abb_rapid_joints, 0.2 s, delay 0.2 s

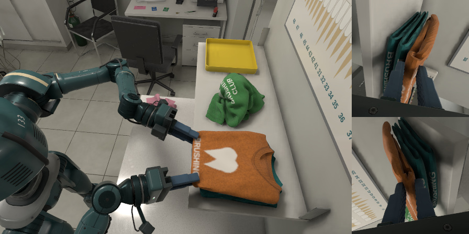R joints 80 36 -67 108 -154 58 -27, 617 -69 1293, 92 33 -22, -24 0 -97, 15. L joints 82 35 -69 107 -154 59 -26, 617 59 1293, 92 -33 -23, 23 -2 97, 19. Torso joints 507. Base. Camera 588 -279 1813, -4 62 -78, 100 6 0
T_ROB_R: MoveAbsJ [80.2,36.2,-67.1,107.8,-153.6,58.4,-27.3], vmax, fine, tool0;
T_ROB_R: g_MoveTo 15.1;
T_ROB_L: MoveAbsJ [81.9,35.0,-69.2,107.1,-153.8,58.6,-26.4], vmax, fine, tool0;
T_ROB_L: g_MoveTo 19.2;
Set_torso [506.7];
Set_base [0.0,0.0,0.0];

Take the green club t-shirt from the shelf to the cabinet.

T_ROB_R: MoveAbsJ [81.0,36.5,-66.8,109.2,-152.0,60.2,-27.4], vmax, fine, tool0;
T_ROB_R: g_MoveTo 27.6;
T_ROB_L: MoveAbsJ [82.5,35.3,-68.8,108.5,-152.3,60.2,-26.4], vmax, fine, tool0;
T_ROB_L: g_MoveTo 27.9;
